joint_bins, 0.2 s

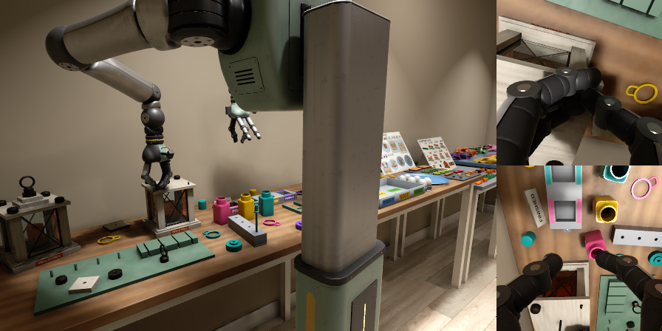R joints 114 39 -119 115 -70 11 -13, 477 -198 324, -1 0 -100, -100 7 1, 29, tips 0 -24 145, 23 102 129, 0 23 146, -23 101 131. L joints 86 31 -107 98 -72 -6 70, 507 151 186, 0 0 -100, -7 100 0, 11, tips 0 11 142, 23 8 139, 0 -18 147, -23 -14 146. Torso joints 922. Base. Camera -416 543 426, 74 -65 -18, -67 -75 -2

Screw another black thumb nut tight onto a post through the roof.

128 128 128 128 128 128 128 60 128 128 128 128 128 128 128 128 128 128 128 128 130 127 125 127 129 130 102 0 128 128 128 128 128 128 128 128 128 128 128 128 128 128 128 128
